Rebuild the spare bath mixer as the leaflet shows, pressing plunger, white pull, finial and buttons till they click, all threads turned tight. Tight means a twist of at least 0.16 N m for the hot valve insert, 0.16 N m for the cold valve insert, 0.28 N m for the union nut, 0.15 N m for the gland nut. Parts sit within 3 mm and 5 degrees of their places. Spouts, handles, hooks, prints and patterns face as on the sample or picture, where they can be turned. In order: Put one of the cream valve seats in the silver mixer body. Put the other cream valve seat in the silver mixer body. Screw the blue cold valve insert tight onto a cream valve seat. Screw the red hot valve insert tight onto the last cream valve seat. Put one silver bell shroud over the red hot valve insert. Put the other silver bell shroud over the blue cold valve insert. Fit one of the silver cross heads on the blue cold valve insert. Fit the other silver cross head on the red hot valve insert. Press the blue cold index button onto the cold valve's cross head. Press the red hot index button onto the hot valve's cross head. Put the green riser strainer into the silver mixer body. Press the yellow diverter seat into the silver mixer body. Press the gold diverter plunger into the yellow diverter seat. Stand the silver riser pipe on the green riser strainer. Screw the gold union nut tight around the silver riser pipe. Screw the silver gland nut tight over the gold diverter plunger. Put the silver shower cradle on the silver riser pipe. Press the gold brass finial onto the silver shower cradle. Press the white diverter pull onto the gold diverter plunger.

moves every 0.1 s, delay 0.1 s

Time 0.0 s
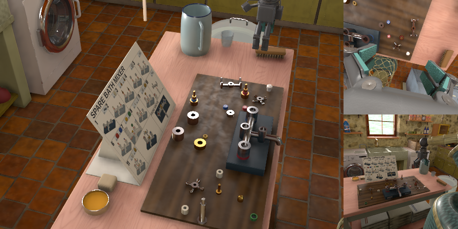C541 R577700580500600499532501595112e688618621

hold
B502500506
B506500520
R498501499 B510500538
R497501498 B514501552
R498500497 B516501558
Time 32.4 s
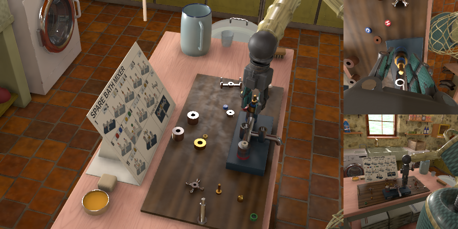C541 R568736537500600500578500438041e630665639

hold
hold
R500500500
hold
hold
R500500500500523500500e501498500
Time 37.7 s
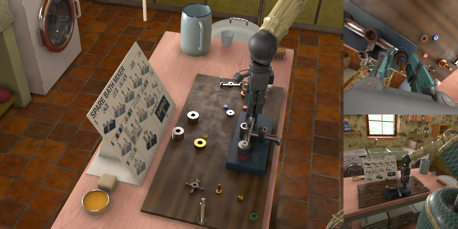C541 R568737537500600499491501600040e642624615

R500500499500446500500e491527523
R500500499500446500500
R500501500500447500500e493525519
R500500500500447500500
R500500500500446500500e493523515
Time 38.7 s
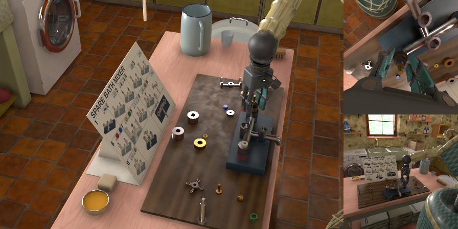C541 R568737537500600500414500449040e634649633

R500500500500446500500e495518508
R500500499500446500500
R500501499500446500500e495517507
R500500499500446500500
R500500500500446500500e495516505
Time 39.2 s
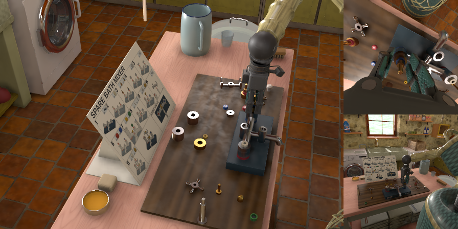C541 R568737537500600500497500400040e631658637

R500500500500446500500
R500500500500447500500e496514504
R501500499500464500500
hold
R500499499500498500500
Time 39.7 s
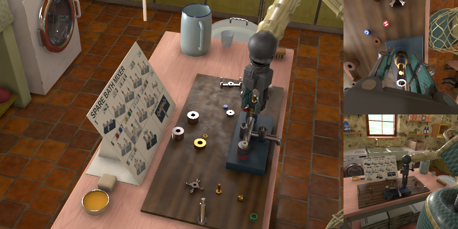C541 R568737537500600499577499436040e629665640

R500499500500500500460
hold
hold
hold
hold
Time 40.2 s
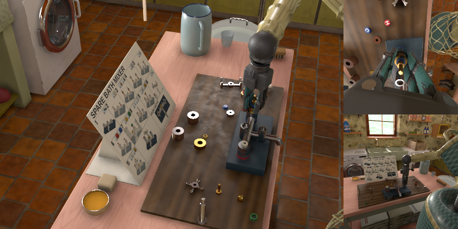C541 R568737537500600499578499438028e629665640

hold
R500500499500522500500e500496498
R500500499500543500500
R500500499500552500500e503487495
R500500499500553500500
R500500499500553500500e503487495
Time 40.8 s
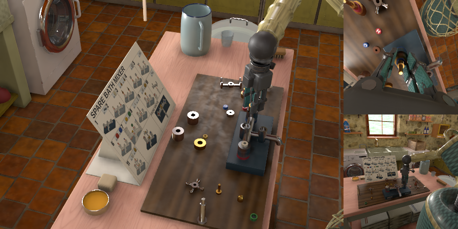C541 R568737537500600499538499408028e630662639

R500500499500552500500
R500500499500552500500
R500500499500552500500e504485493
R500500499500553500500
R500500499500554500500e505484492
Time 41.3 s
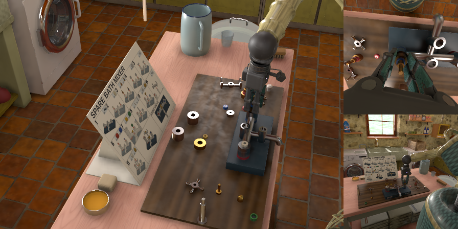C541 R568737537500600500445500417028e633654635

R500500499500554500500
R500500499500554500500e505482490
R500500499500550500500
R500500499500544500500
R500500499500535500500e504487492
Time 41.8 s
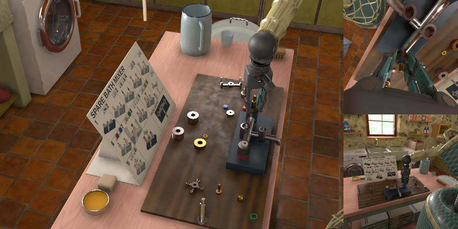C541 R568737537500600500400500501028e636644630

R500500499500527500500
R500500499500523500500
R500500499500522500500e502492495
R500500499500521500500
R500500499500521500500
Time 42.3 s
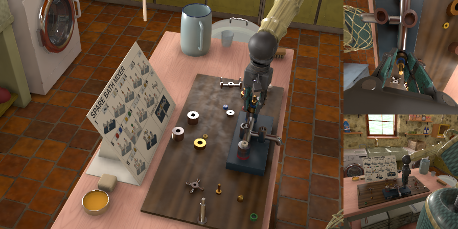C541 R568737537500600500414500551028e638638626

R500500499500521500500
R500500499500521500500e502492494
R500500499500521500500
R500500499500521500500
R500500499500521500500
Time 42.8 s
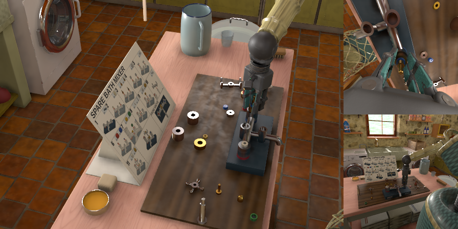C541 R568737537500600500440500580028e639633623

R500500499500521500500e503492493
R500500499500521500500
R500500499500521500500
R500500499500521500500
R500500499500521500500e503491492
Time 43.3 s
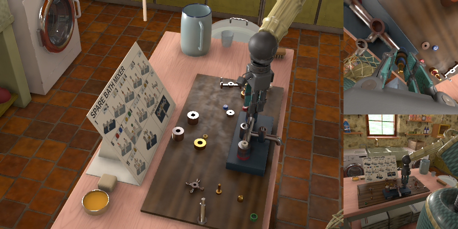C541 R568737537500600500476500597028e641627617

R500500499500521500500
R500500499500521500500
R500500499500521500500
R500500499500521500500e503491490
R500500499500521500500
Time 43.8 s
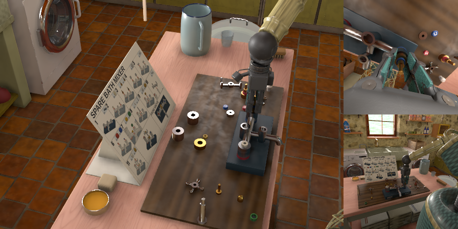C541 R568737537500600500516500599028e643621611

R500500499500521500500
R500500499500521500500
R500500499500521500500e503490487
R500500499500521500500
R500500499500521500500
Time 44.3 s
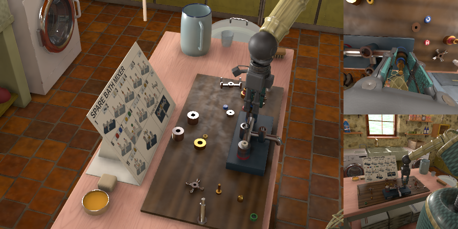C541 R568737537500600500553500585028e645615605

R500500499500521500500e503490485
R500500499500521500500
R500500499500521500500
R500500499500521500500e503490484
R500500499500521500500
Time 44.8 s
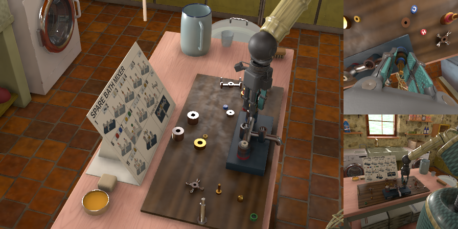C541 R568737537500600499582500557028e647609596

R500500500500521500500
R500500500500521500500e503491483
R500500499500521500500
R500500499500522500500e503491481
R500500499501522500500
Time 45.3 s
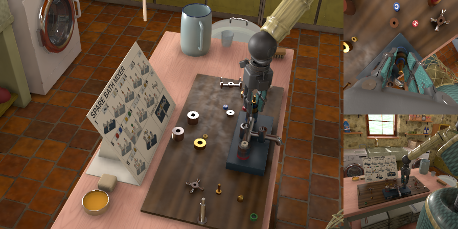C541 R568737537500600499598500521028e648604587

R500500499501518500500
R500500499500512500500
R500500500500500500500
hold
hold
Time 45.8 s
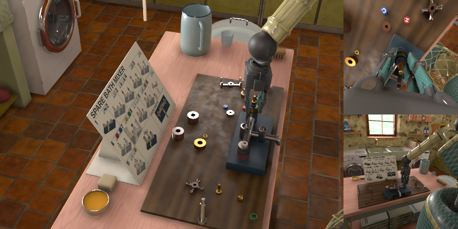C541 R568737537500600500600500498028e649601580

hold
hold
R500500500500505500500
R500500500500512500500
R500500500500514500500e501496489
R500500499500513500500
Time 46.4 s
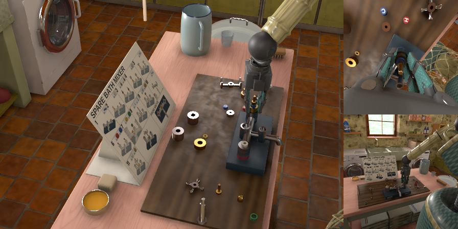C541 R568737537500600500600500493028e650601578

R500500500500509500500
R500500500500505500512
hold
hold
hold
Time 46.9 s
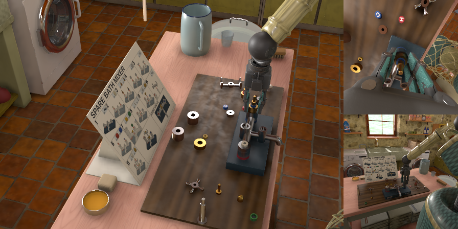C541 R568737537500600499598500480039e650600575

hold
hold
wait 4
R500496500
R500491500
R500486499500499500500
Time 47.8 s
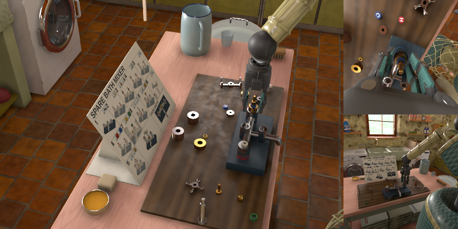C541 R568736537500600500598500479041e651599575

R500483499500495500500e510498508
R500479500500481500500e510503524
R500478501500465500500e507510538
R500479504500457500500e505515546
R500481508500456500500e504518547
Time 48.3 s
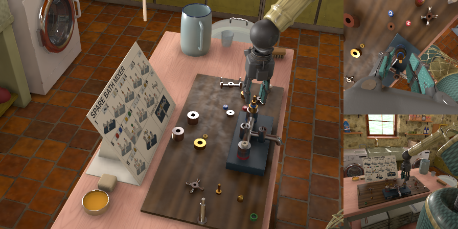C541 R568726538500600500599500515041e655600584

R500484513500456500500e504521548
R501487517500456500500e503524548
R500492520500457500500e502526546
R500495521500457500500e501528544
R500498521500457500500e500530541
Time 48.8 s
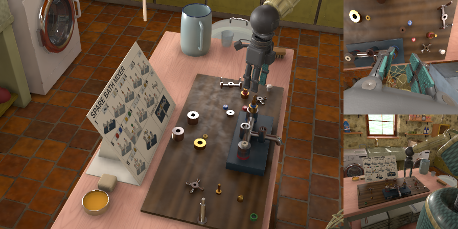C541 R568719546500600499557501582041e657612610

R501500522501456500500e501531539
R501503522501456500500e501531536
R500504521500456500510e501530533
R500505520500456499500e501530530
R501506520500456500500e502530528
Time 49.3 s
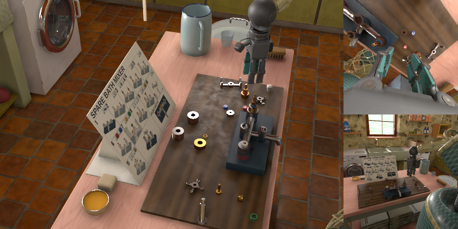C541 R568720558500600499478501598051e658629631

R501508520500457500500e502529526
R501509520501456500500e502528524
R500510519501456500500e502528521
R500511518500457500500e503527519
R501512518500457500500e504526518
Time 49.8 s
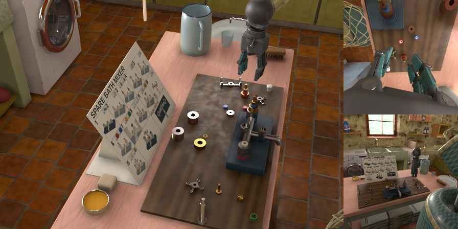C541 R568725569500600499414501551051e659645645

R501513517500456500500e503525517
R500515515500456500500e502524515
R500517514500456500500e502523513
R500518512501457501500e502521512
R501518510501458501500e501520510
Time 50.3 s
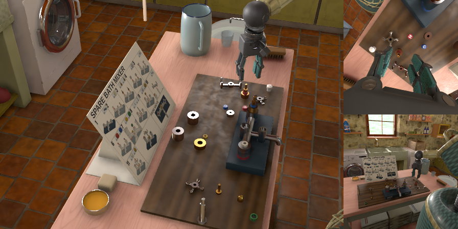C541 R569733578501600499404500472051e660658653

R501517507500461500500e500517508
R500516504500466500500e498514505
R500512501500475500500
R501508500500483500500
R501503499500491500500
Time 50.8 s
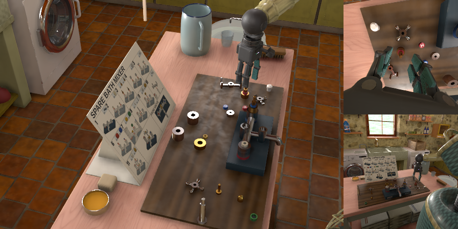C541 R569741581500600499438500422051e660667657

R500501499
hold
hold
R501511500
R501522500
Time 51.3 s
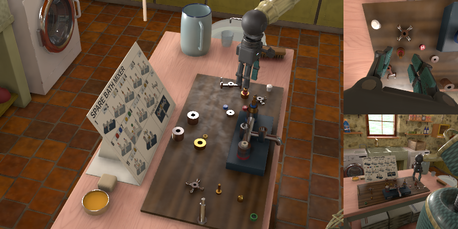C541 R569742581500600499442500419051e660667657

R500529499500501500500
R499529499e493510501
R500524499e494509501
R500516500e497506501
R501509500e498503500
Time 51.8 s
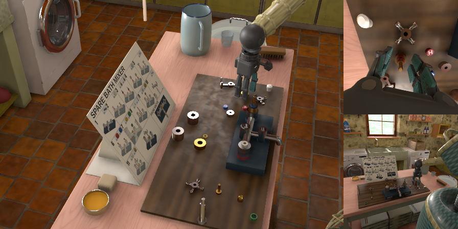C541 R569756581501600499441500419051e657671658

R500504499e499501500
R500501499e499501500
hold
hold
R500499499500500500460
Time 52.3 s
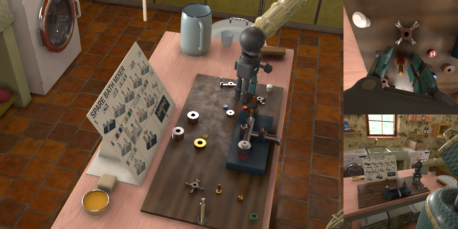C541 R569758581500600499441500419051e656672658

R500499499500500500460
R500499500500500500460
R500500500500500500472
hold
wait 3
R500490499500498500500
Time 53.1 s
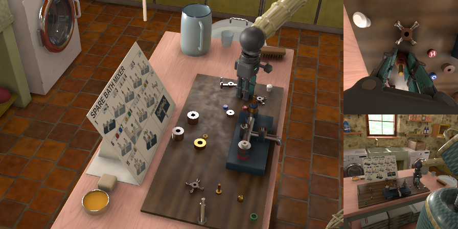C541 R569758581501600499441500419028e656672658

R500478499500495500500
R500465497500490500500
R500458495501484500500e504490497
R498452489501480500500
R497452483500478500500
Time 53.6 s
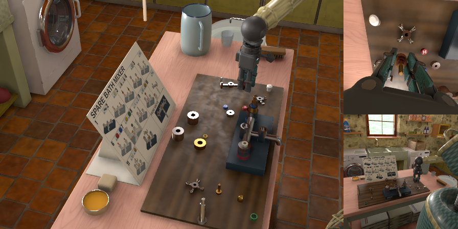C541 R569745580500600500454500411028e659668657

R496453474500478500500
R496459467500478500500
R494467460500478500500e477479479
R493474455500478500500e472481476
R492482451500478500500e470482474
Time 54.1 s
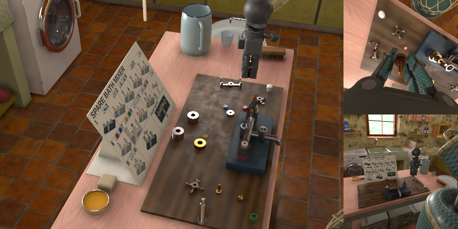C541 R567722565500600500493500400028e652656649

R492488449499478500500
R492494448499477500500
R492499447500477500500
R491504447500478500500e464494468
R492507448499478500500e464499469
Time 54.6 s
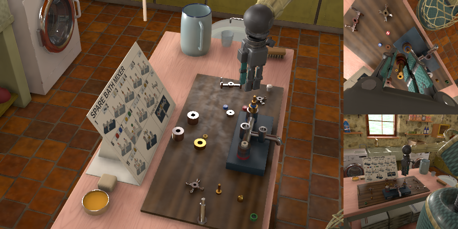C541 R562716538500600500535500406028e635647632

R492511448499478500500e465500468
R492514450499478500500e466502467
R492518450499478500500e466506467
R493520453499479500500e467508467
R493522459500480501500e470510471
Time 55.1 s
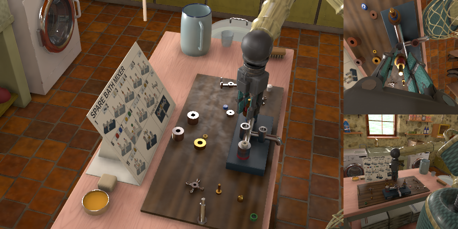C541 R558723510501600500570499429028e616647614

R494523467500483501500
R497521478499487500500
R498516489499492500500
R499508497499496501500
hold
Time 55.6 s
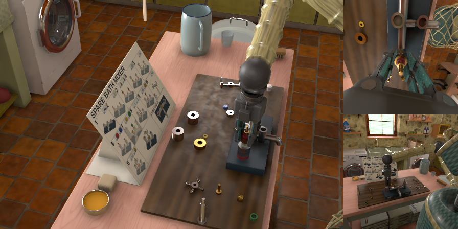C541 R556733495501600500587499451028e604652602

R501500500
hold
R500500500
R500500500
R500502500
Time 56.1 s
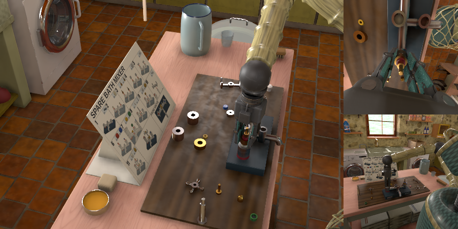C541 R556734495500600499588500452028e604653602

R500503500
R500505500
R501505499
R501505499
hold
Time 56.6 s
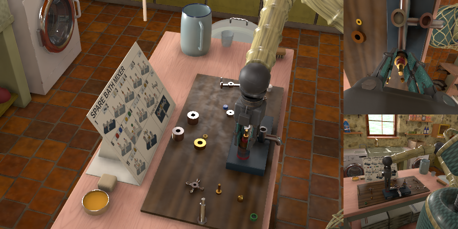C541 R556737495500600499588500452028e603653602

hold
R500502500500522500500e502494496
R500502500500545500500
R500501500500554500500e508480490
R500501500500554499500
R500501500500553499500
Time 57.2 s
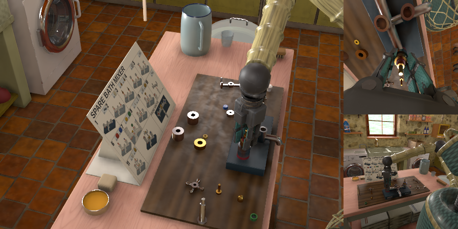C541 R556737495500600499552500414028e606648600

R500501500500554500500e510477486
R500501500500554500500
R500501500500554500500
R500501500501554500500e512474480
R500501500501553500500
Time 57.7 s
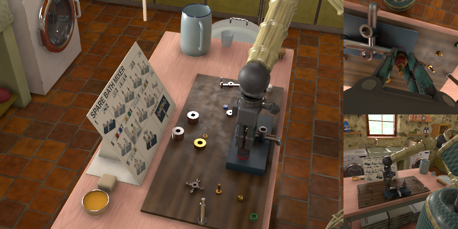C541 R556737495500600499455499410028e612635592

R500501500501554500500
R500501500501554500500e514474473
R500501500501554500500
R500501500500554500500
R500501500501554500500
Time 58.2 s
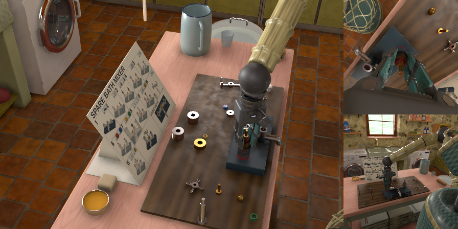C541 R556737495500600499401500490028e619621579

R500501500501554499500e516477463
R500501500501554500500
R500501500501553500500
R500501500500554500500
R500501500500554500500e517485456
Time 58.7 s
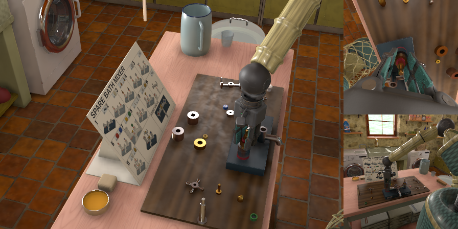C541 R556737495500600499438501578028e629608559

R500501500501554500500
R500501500501553500500
R500501500501554500500
R500501500501553500500e516495453
R500501500501553500500
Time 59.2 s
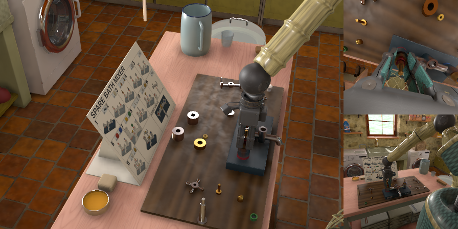C541 R556737495500600499533501594028e639601535

R500501500500550500500
R500501500501531500500
R500501500501512500500
hold
hold
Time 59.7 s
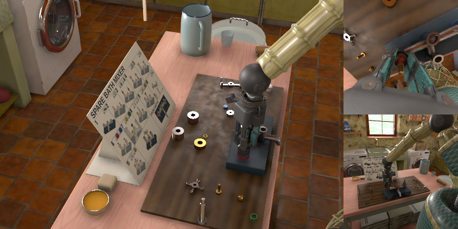C541 R556737495499600500585501552028e645601517

R500500500500500500500
hold
hold
hold
R500500500500500500500
hold
hold
hold
R500500500500500500512
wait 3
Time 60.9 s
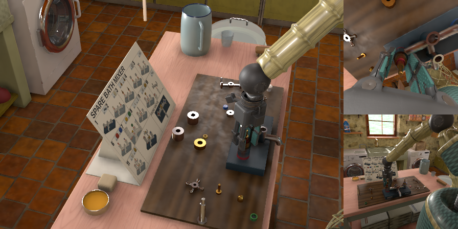C541 R556737495499600500586501551040e645601517

hold
R500500500500485500500
R500501500500464500500
R500501501500451500500
R500500501500448500500
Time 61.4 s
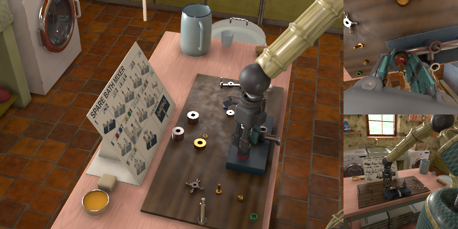C541 R556737495499600500563501577040e643601523

R501499499500447500500
R500499499500447500500e482509549
R500500500500448500500
R500500501500448500500
R500500500500448500500
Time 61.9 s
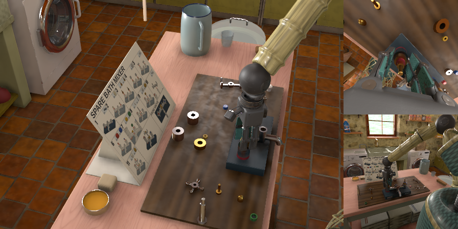C541 R556737495499600499470501595040e634604548

R500500499500448500500e480519543
R500500500500448500500
R500500500500448500500
R501500500500448500500e482524536
R500499499500448500500
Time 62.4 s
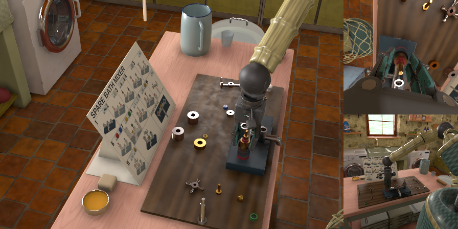C541 R556737495500600499404500528040e624614570

R500500500500448500500
R500500500500448500500e484527529
R501500499500448500500
R500501500500448500500e485527523
R500501500500448500500
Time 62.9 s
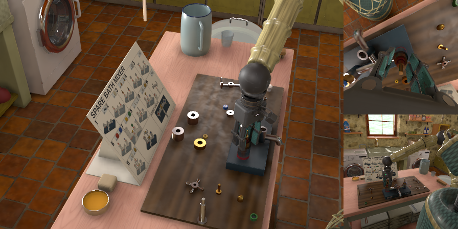C541 R556737495500600499423499437040e615628586

R500500499500447500500e486527519
R500500499500448500500
R500500500500448500500e489525516
R501500500500447500500
R501500500500448500500e489524512
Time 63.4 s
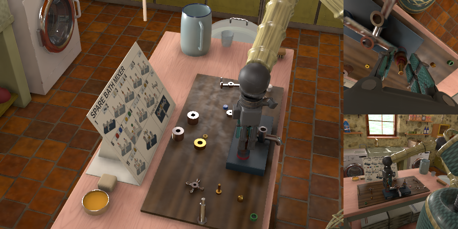C541 R556737495500600499510499401040e609642596

R500500499500462500500
R500500499500482500500
hold
hold
R500500500500500500460
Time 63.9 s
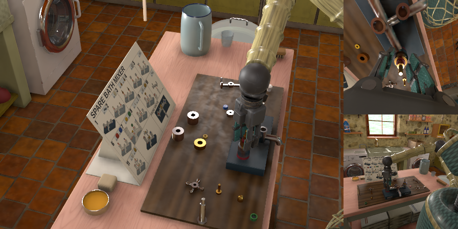C541 R556737495500600500552500415040e605648600

hold
hold
hold
hold
hold
R500500500500523500500
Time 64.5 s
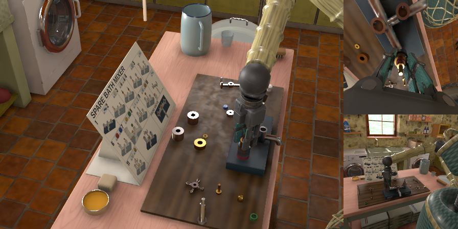C541 R556737495500600499553499415028e605648600

R500500500500545500500e508482490
R500500500500554500500
R500500500500554500500e510477486
R500500500501555500500
R500500500501554500500
